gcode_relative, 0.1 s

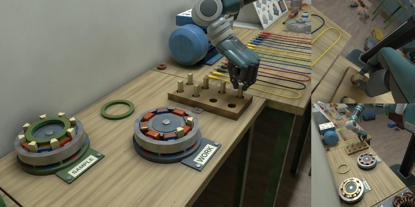R 415 -239 60, 0 -2 -100, -100 -2 0, 1, tips 15 34 124, 17 56 125, 6 44 71, -10 41 63, -21 39 57. Base. Camera 180 420 418, 54 -66 -51, -79 -60 -6

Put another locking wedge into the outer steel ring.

G91 G1 X-0.1 Y0.0 Z11.7 A0.0 B0.0 C0.0 S0.3
